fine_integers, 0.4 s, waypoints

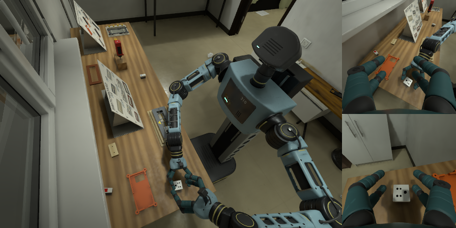R 478 213 83, 15 83 -54, 98 -19 -1, 58, tips 19 -37 131, 19 37 131, -19 37 131, -19 -37 131. L 522 260 302, 35 -77 -53, -91 -42 0, 58, tips 19 37 131, 19 -37 131, -19 -37 131, -19 37 131. Base. Camera 658 336 933, -28 -51 -81, -92 38 9
47761,21331,8280,-17929,-14761,-9685,5773,1883,-3694,13096,1857,3700,13117,-1857,3735,13122,-1857,-3686,13114,52197,25962,30230,19972,-12808,11018,5757,1862,3703,13118,1857,-3673,13112,-1857,-3712,13085,-1857,3739,13110,0,0,0

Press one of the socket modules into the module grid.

47773,21366,7714,-17995,-14752,-9799,5816,1883,-3708,13098,1857,3659,13104,-1857,3748,13119,-1857,-3677,13119,52203,25901,30232,19970,-12810,11020,5796,1862,3721,13119,1857,-3704,13114,-1857,-3662,13093,-1857,3748,13109,-6,7,2
